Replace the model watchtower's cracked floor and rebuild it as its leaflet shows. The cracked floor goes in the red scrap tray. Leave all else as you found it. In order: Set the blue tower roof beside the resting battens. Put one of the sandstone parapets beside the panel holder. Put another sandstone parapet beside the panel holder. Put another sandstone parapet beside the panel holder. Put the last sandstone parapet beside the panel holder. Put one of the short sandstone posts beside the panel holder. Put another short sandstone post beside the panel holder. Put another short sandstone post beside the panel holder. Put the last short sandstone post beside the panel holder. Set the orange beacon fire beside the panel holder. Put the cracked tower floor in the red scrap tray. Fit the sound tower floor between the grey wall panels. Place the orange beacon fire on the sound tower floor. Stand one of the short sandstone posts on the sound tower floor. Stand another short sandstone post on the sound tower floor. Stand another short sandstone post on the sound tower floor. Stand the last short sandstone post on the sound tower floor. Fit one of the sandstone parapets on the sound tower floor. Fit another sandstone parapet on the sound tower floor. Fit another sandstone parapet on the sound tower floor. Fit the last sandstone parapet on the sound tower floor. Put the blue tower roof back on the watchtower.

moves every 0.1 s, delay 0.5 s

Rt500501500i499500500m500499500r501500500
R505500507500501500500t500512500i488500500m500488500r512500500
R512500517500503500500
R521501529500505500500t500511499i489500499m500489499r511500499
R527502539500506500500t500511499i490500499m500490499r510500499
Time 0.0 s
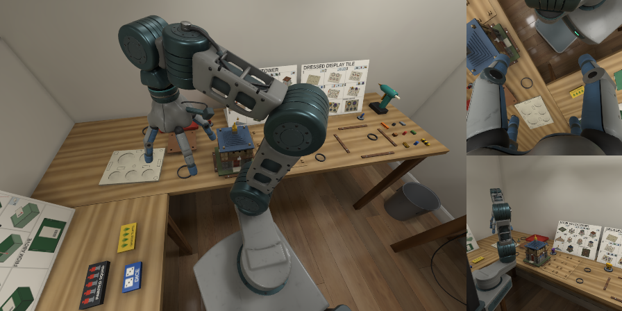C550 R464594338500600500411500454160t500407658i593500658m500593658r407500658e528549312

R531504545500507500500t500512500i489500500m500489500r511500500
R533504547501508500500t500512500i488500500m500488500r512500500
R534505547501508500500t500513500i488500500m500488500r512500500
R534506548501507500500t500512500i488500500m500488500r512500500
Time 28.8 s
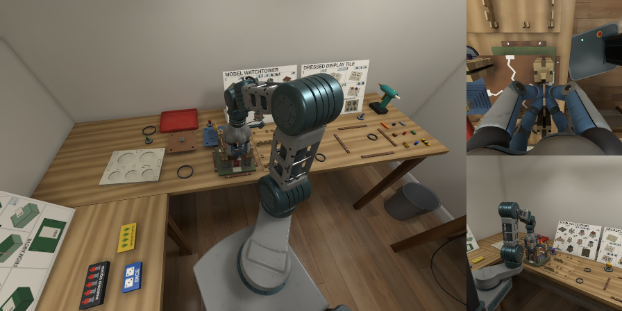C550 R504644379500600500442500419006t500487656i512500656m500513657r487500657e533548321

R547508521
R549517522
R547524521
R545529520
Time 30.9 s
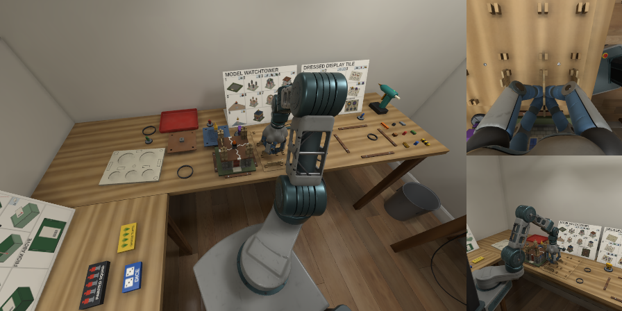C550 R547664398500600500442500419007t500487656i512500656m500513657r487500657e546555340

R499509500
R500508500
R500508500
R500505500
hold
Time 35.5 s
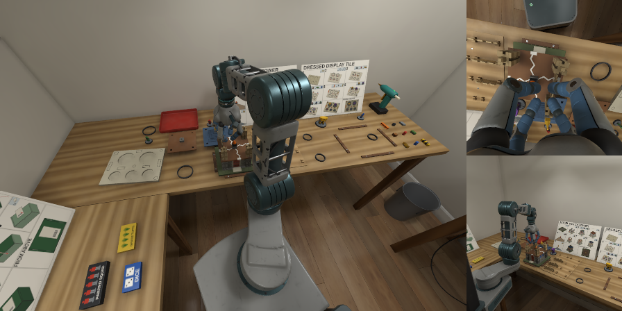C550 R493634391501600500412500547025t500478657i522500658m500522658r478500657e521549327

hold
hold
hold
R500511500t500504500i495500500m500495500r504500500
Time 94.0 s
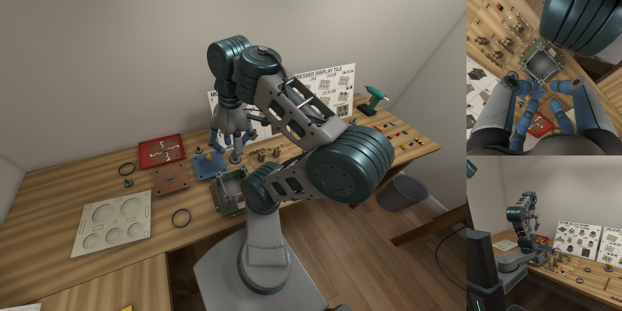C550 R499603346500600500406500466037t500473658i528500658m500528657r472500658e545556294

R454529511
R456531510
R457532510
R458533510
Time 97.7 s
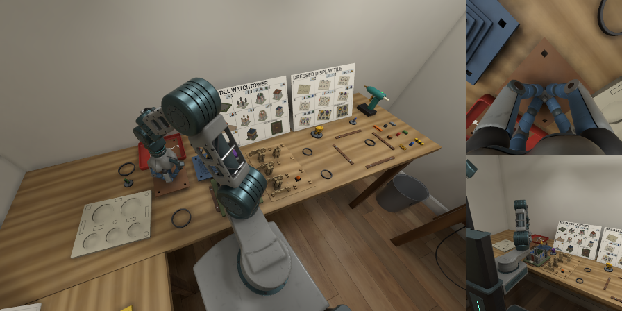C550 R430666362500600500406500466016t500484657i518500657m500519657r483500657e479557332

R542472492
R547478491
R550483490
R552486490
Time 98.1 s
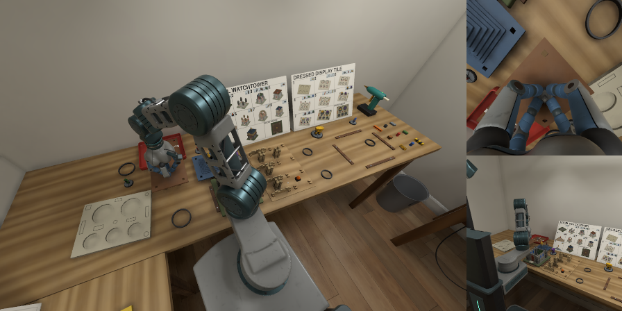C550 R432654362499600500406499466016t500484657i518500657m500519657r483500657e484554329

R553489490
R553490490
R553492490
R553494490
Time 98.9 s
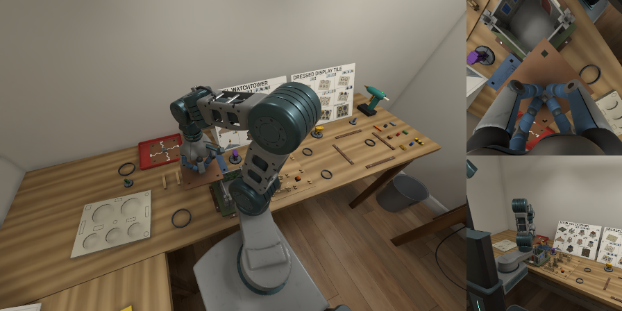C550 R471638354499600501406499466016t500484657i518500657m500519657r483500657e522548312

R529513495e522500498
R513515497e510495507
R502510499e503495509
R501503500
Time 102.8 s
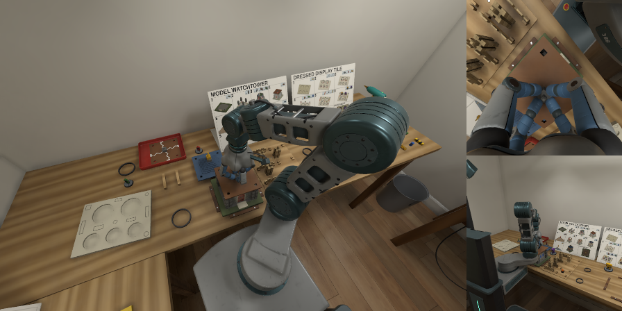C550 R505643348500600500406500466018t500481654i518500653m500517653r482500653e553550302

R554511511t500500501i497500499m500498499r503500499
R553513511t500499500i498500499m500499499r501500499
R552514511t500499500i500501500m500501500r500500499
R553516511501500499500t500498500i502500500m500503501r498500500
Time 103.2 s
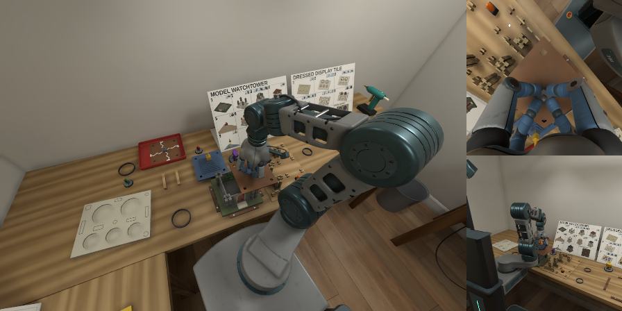C550 R522641351499600500406499466018t500480654i518500654m500517654r482500654e558549295

R552517511m500501501
R547519510t500503499i496500498m500496498r504500499
R541520509t500507497i490500496m500490495r510500496
R526519506t500497501i503500502m500502501r496500502
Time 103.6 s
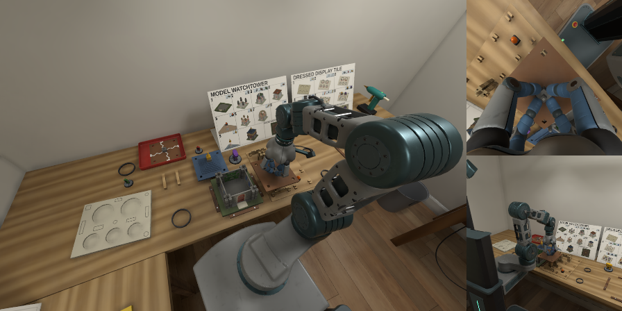C550 R545646356499600499406499466020t500479655i519500654m500518654r481500654e559548294

R512515503t500494504i509500505m500510505r491500505
R503509501t500493504
R500504501
hold
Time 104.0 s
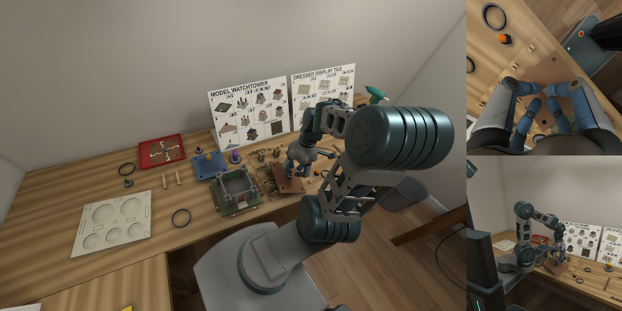C550 R566653360499600499406499466022t500478655i520500654m500519654r480500654e561548301

Rr499500500
R499500500
hold
hold
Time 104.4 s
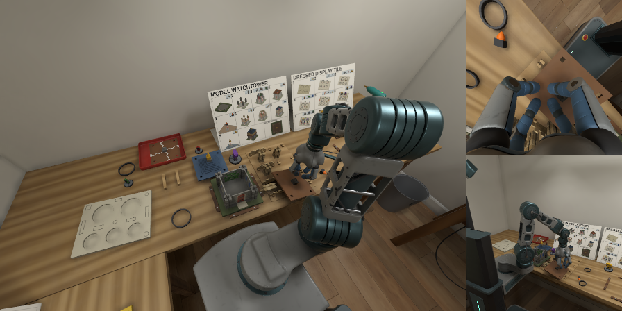C550 R574660362500600500406499466029t500475657i523500657m500523657r477500657e563550307

R500496500t500498500i502500500m500502500r498500500
R500493499500500501500
R498491496498500505500i502500500
R496492493497500509500
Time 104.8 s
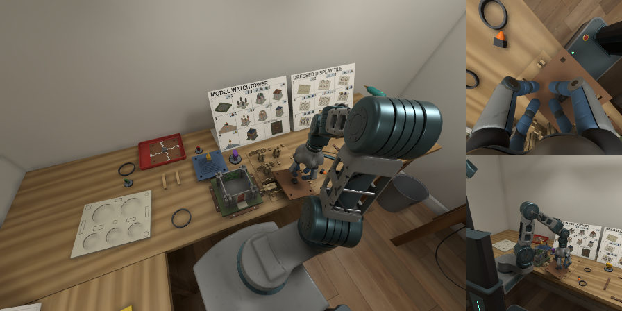C550 R574660362500600500406500466032t500474658i525500658m500525658r475500658e563550307

R495495490495499513500
R494497488495499515500
R495499490495499514500
R497499492496500510500
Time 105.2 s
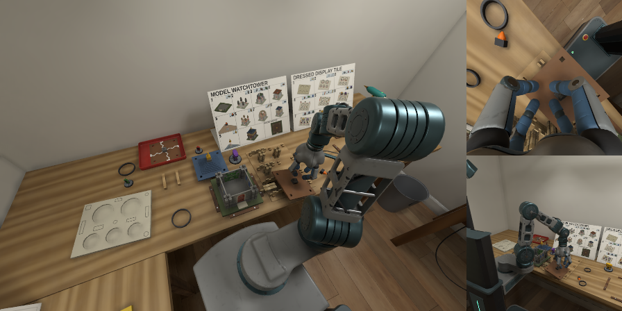C550 R573658361499600500406499466035t500473658i527500658m500527658r473500658e563549306

R498500495498500506500
hold
hold
hold
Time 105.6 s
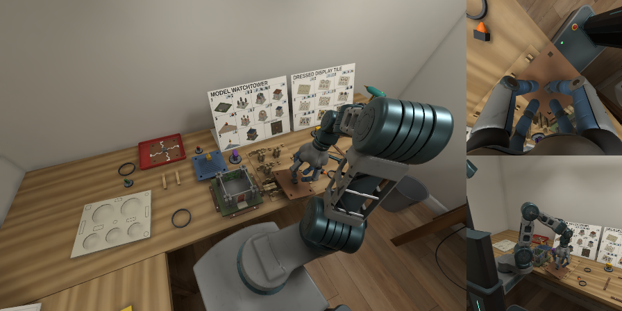C550 R570656357481598493408480466036t500472658i527500658m500527658r473500658e567550306

hold
R499503500
R498507500
R497512499
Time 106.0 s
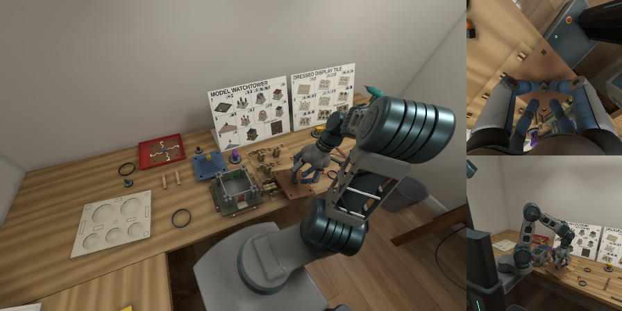C550 R570656355474596491410472466036t500472658i527500658m500527658r473500658e569551307

R496515498
R495515498
R496512499
R497508499
R499505499
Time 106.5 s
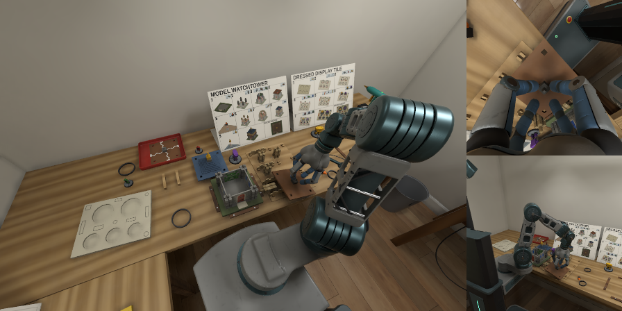C550 R569658356473596491410472466036t500472658i527500658m500527658r473500658e570551308

hold
hold
hold
Rt500505500i495500500m500495500r505500500
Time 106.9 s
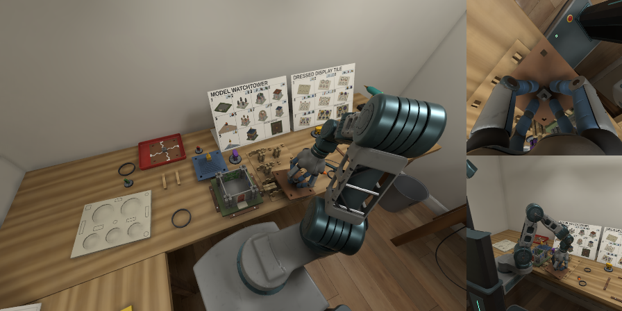C550 R568664355473596491410472466036t500472658i527500658m500527658r473500658e570552311

hold
Rt500505500i495500500m500495500r505500500
Rt500505500i495500500m500495500r505500500
Rt500505500i495500500m500495500r505500500
Rt500505500i495500500m500499500r505500500
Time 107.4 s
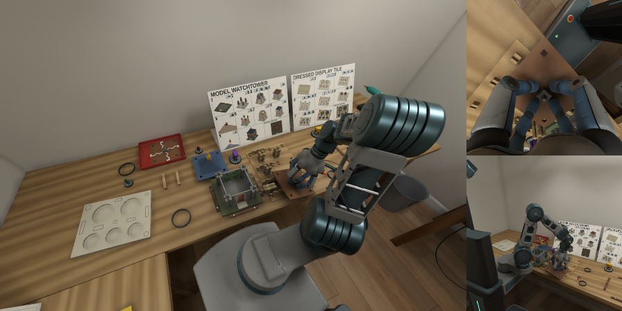C550 R567664355474596491410472466035t500473657i527500657m500527658r473500658e570552311

Rt500505500i495500500m500501500r501500500
Rt500501500i499500500m500498500r502500500
Rt500505497i492500496m500489495r510500495
Rt500509495i484500492m500481491r518500491
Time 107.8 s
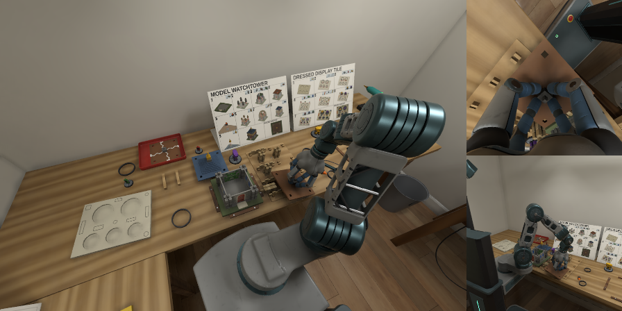C550 R567664355474596491410472466023t500480657i521500657m500522658r479500658e570552311

Rt500513492i479500487m500477487r523500487
R500501500i479500488m500478488
hold
Rt500512494i480500489
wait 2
R500497500
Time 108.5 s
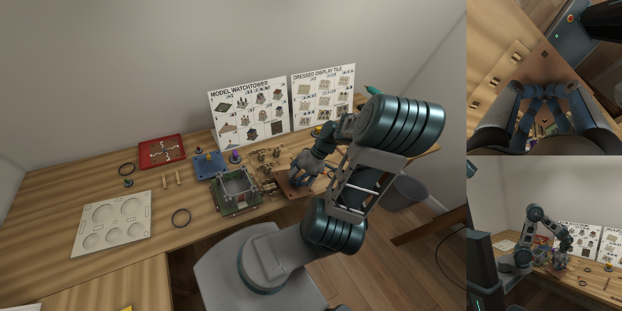C550 R567664355473596491410472466016t500484656i517500657m500520657r482500657e570552311

R500491500500500499500
R499482500501500495500
R498474499503500491500
R496467498505501487500
R496466498505501485500
R496472498504501487500
R497480500503500491500
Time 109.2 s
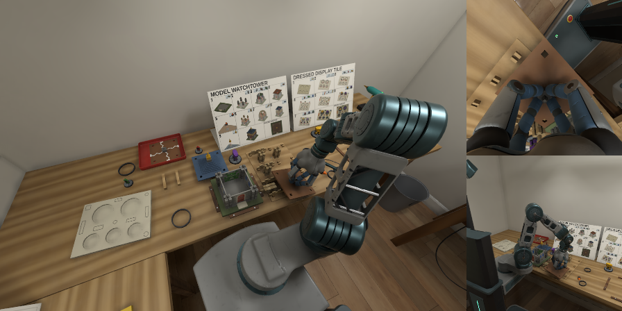C550 R567662354475596491410473466016t500484656i517500657m500520657r482500657e570552310

R499489500501500495500
R500496500500500498500
hold
hold
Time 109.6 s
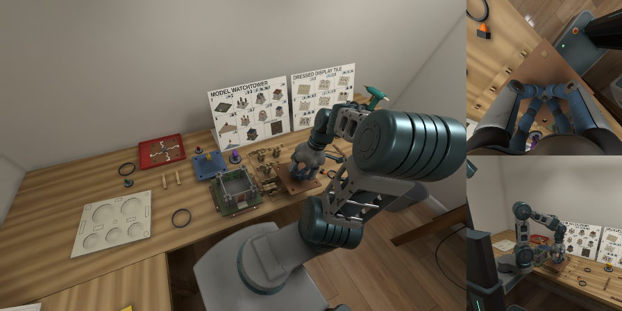C550 R567649354493600498406493466016t500484656i517500657m500520657r482500657e562548296

R488499499
R475498497
R460496495
R451494495e504501496
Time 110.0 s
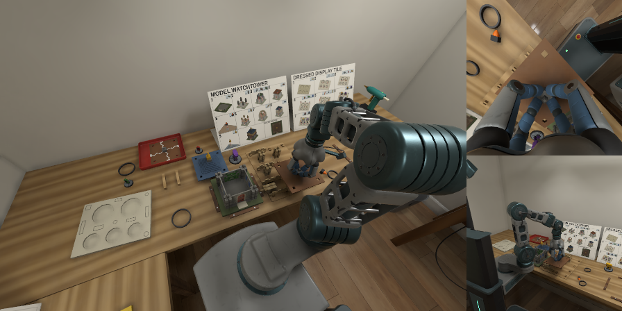C550 R566645354500600500406500466016t500484656i517500657m500520657r482500657e560548290

R447493494e506501501
R446492494t500511494i480501488r521501488e504501506
R445492494
R444493494
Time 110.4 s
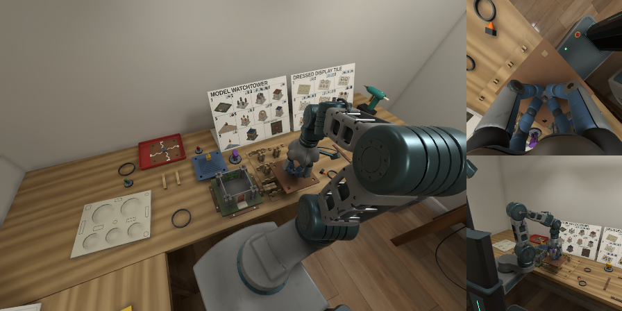C550 R559645353500600500406500466016t500484656i517500657m500520657r482500657e559548289

R445493493i480501488r521501488
R446494494i480501488r521501488
R449497495i480501488m499478488r521501488
R456502495i480501488m499478488r521501488
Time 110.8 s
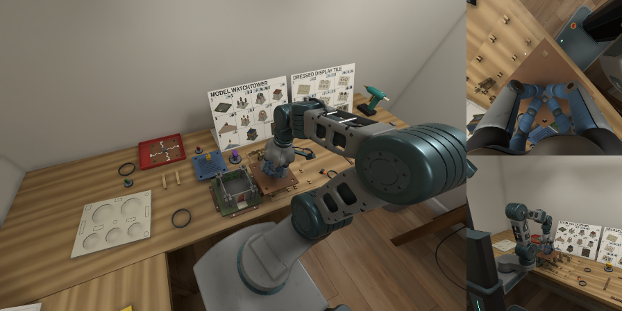C550 R537642351501600500406501466016t500484656i517500657m500519657r482500657e561549288

R472508496i480501488m499478488r521501488
R487511498i480501489r521501489
R497508500i480501489m499479489r521501489
Ri480501488m499478488r521501488
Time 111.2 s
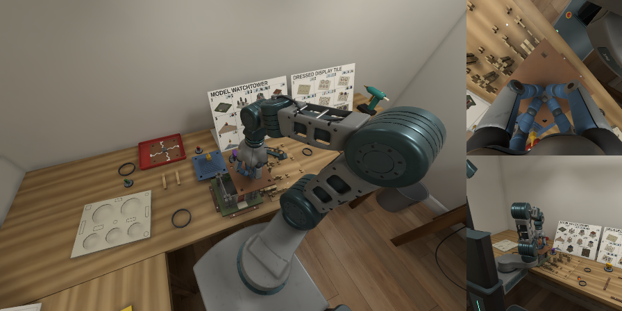C550 R514639349501600500406501466016t500484656i517500657m500519657r482500657e559549296

Ri480501488m499478488r521501488
Ri480502488m499478488r521502488
R500500500i480502489r521502489
R500504500i480502489m499478489r521502489
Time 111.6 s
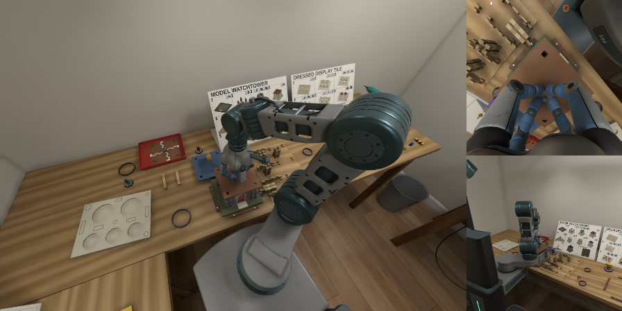C550 R504643347500600500406500466016t500484656i517500657m500519657r482500657e554549304

R500507499i480502488m499478488r521502488
R500508500i480502488m499478488r521502488
R500508500i480502489m499478488r521502488
R500509500i480502489m499478488r521502488
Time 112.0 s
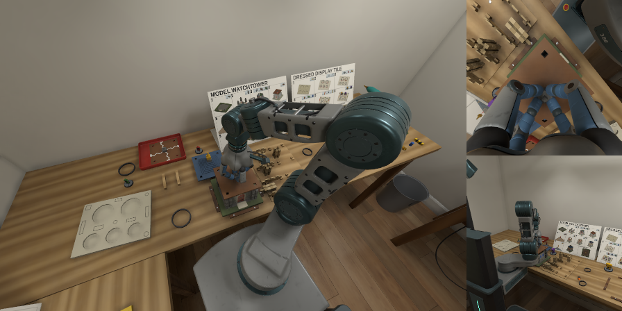C550 R504643347500600500406500466016t500484656i517500657m500519657r482500657e553548304

R500510499i480502489m499478488r521502488
R500507500i480502489m499478488r521502488
Rt500511495i480502489m499478488r521502488
Ri480502488m499479488r521502488
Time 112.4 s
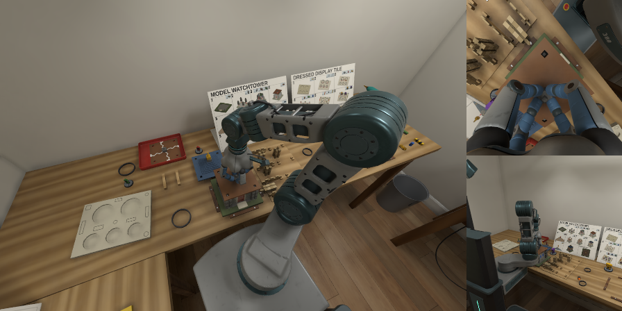C550 R504646347500600500406500466016t500484656i517500657m500519657r482500657e552548305

Ri480502488m499479488r521502488
Rt500508496i484501492m499484492r516501492
Rt500503499i495501498m500494498r506501498
Rt500499500i501500500m500501500r499500500
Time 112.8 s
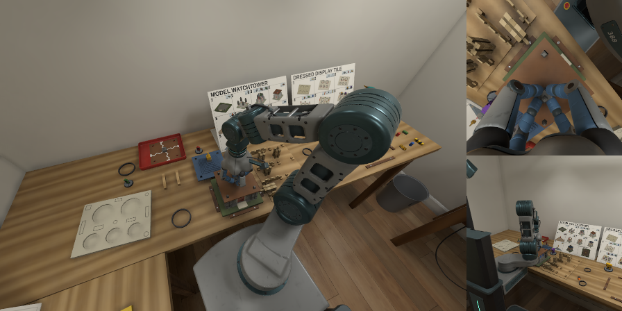C550 R504650347500600500406500466016t500484656i517500657m500519657r482500657e551548306

Rt500497500i503500500m500503500r497500500
R500501500t500495499i505500499m500505499r495500499
Rt500490500i509500500m500509500r491500500
Ri507500500m500509500r491500500
Rt500495501i505500501m500508501r492500501
Ri503500500m500506500r494500500
Ri503500500
Rt500501500i498500500m500499500r501500500
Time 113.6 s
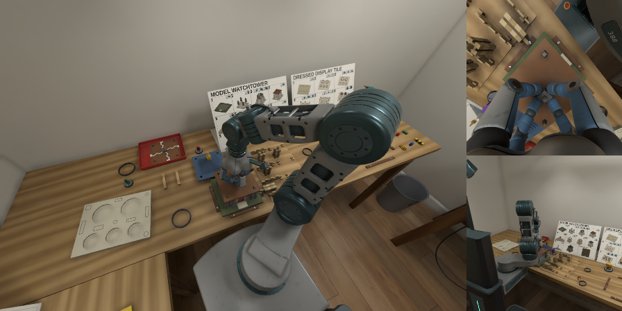C550 R504650347500600500406500466025t500479656i521500657m500523657r478500657e551548306

Rt500505498i491500497m500490497r510500497
Rt500510496i483500494m500482494r518500494
R500499500t500511495i482500492m500480492r519500492
R500490500t500494502i508500503m500504503r495500503
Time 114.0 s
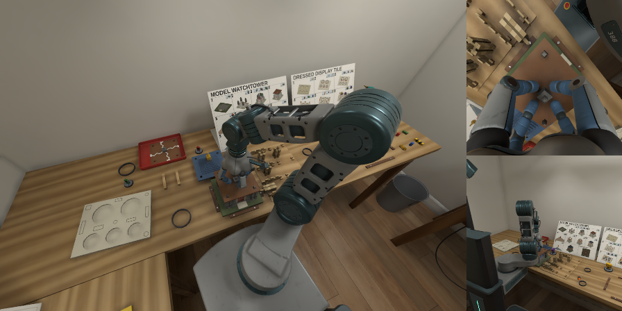C550 R504649347500600500406500466040t500473657i527500657m500532657r469500657e551548306

R501482500t500488504i514500504m500511505r489500504
R507479501t500488504i516500504m500512505r488500504
R515482503500501500500t500496501i507500501m500506501r494500501
R530488507500503500500i501500500m500501500r499500500
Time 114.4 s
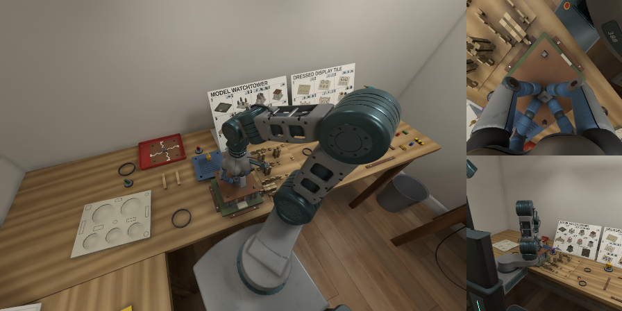C550 R504650347500600500406500466022t500480654i518500654m500521654r480500654e551548306

R545495510499504499500i498500500
R553500511499504499500
R555503511500505500500
R555505511501505500500
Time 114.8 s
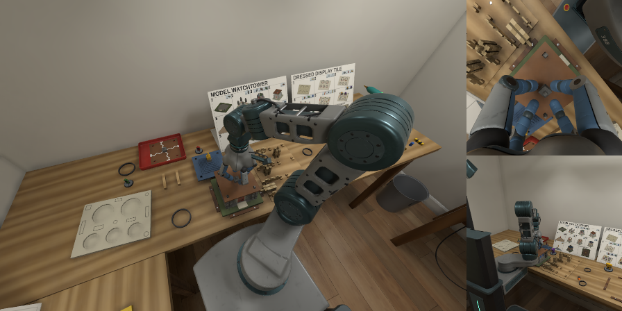C550 R506643348500600500406500466041t500470658i531500658m500530658r470500658e554549303

R555506511500504499500e503497494
R555507511500504499500
R555508511501505499500
R554509512501505499500
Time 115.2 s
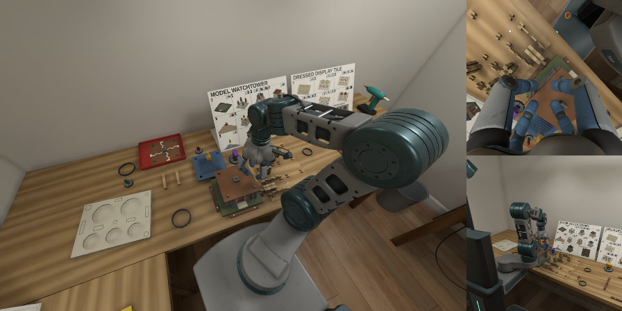C550 R524641352500600499404499471041t500470658i530500658m500530658r470500657e558549295

R554509512501504499500
R554510512500504499500
R554510512500505499500
R554511512501505499500
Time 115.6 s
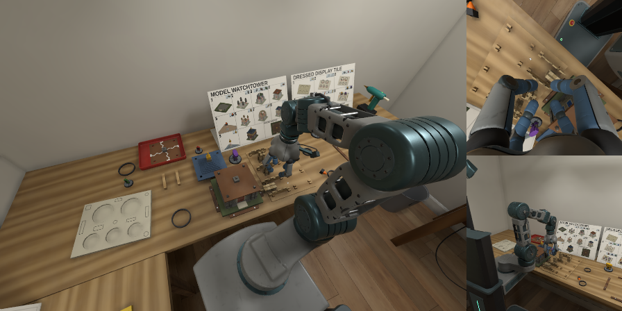C550 R548643356499600499403499478040t500470658i529500658m500530658r470500657e559548292

R554512512501505499500
R553513512501505499500
R552514512500504499500
R548515511500504499500
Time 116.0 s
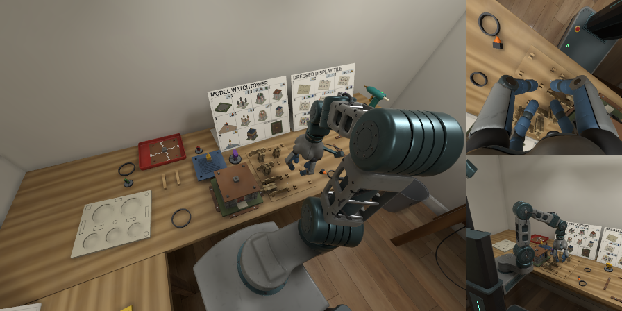C550 R571647361499600499401499484040t500470657i529500658m500530658r470500657e561548297

R541515509501504499500
R525515507
R511513504501501499500
R502508502
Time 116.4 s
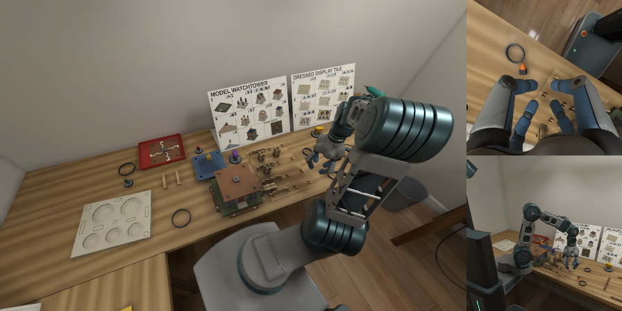C550 R594653365499600499400499491040t500470657i529500658m500530658r470500657e569551307

R500504501
hold
hold
hold
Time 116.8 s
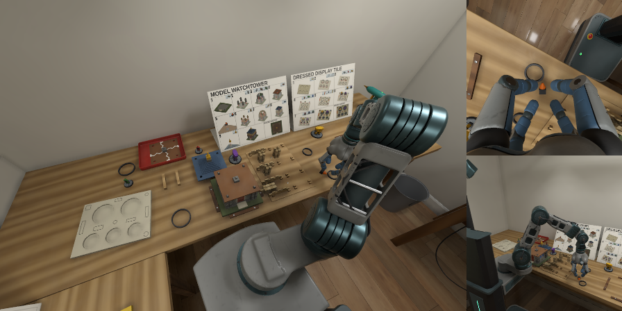C550 R609659368499600500400499495040t500470658i529500658m500530658r470500657e577555315

hold
hold
R499509501500501500500
R499519502
R499524502e507509509
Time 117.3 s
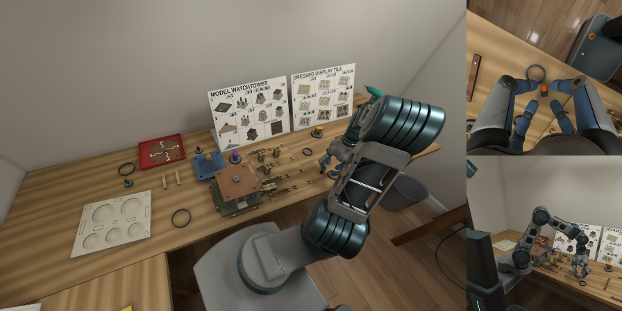C550 R609661369500600500400500495040t500470658i529500658m500530658r470500657e578556317

R500523500e507509507
R500516499
R500509500
hold
hold
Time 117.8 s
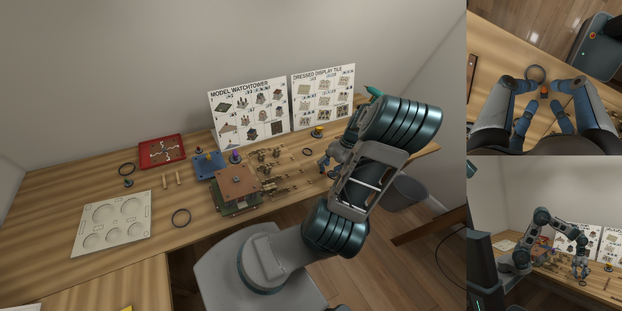C550 R609664369500600500400500496040t500470657i529500658m500530658r470500657e579557319

hold
hold
Rt500505500i494500500m500494500r505500500
hold
